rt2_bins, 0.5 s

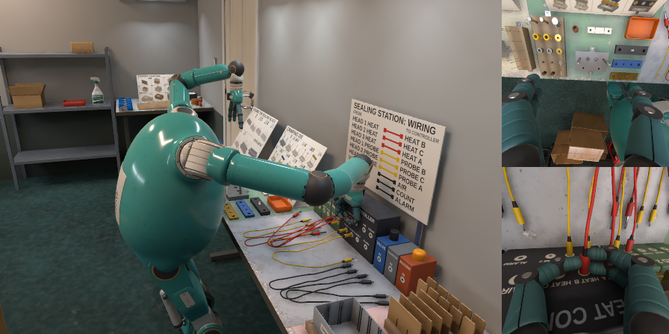R 536 -222 94, -2 21 -98, -10 97 21, 6, tips 0 -13 129, 12 10 130, -12 10 130. L 297 360 338, 0 0 -100, 0 -100 0, 126, tips 0 75 145, 12 -74 147, -12 -74 147. Base. Camera -163 -1268 733, 29 89 -34, 95 -31 1

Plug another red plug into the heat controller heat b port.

0 123 128 126 129 129 130 229 128 112 136 128 142 135 128 142 135 128 128 128 128 128 128 0 128 128 128 128 128 128 128 128 128 128 128 128
